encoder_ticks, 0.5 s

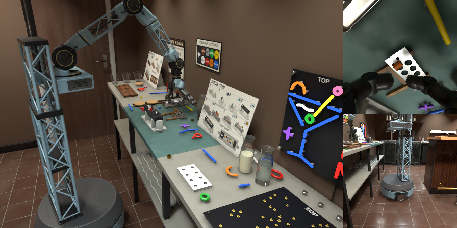R joints 15 51 -3 97 -20 38 53, 685 -259 967, -14 -21 -97, 61 -79 9, 19, tips 0 -22 158, 30 125 157, 0 20 160, -30 124 157. Torso joints 681. Base. Camera -291 -1566 1554, 54 76 -37, 81 -58 0
2215,2627,2015,3156,1825,2479,2647,19,0,-22,158,30,125,157,0,20,160,-30,124,157,681,0,0,2048

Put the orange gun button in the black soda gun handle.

2187,2680,1955,3051,1978,2632,2894,19,0,-22,158,30,125,157,0,21,160,-30,125,158,681,0,0,2048
